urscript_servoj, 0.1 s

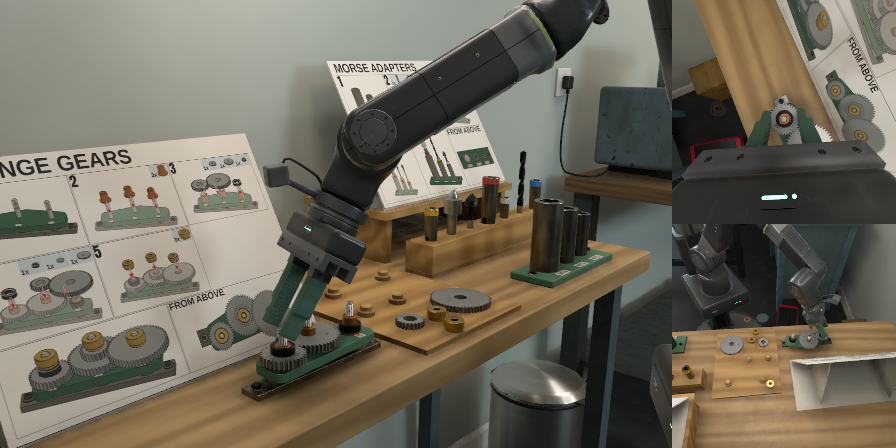R joints -24 38 83 18 32 147, 625 218 73, 37 34 -87, 68 -73 1, 37. Torso joints 391. Camera 374 917 365, 25 -94 -23, -97 -26 0
servoj([-0.4102, 0.6637, 1.4464, 0.3117, 0.5544, 2.5740])
rq_move(169)
set_torso([0.391])

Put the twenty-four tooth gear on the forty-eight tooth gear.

servoj([-0.3911, 0.6085, 1.4770, 0.2849, 0.5835, 2.6163])
rq_move(146)
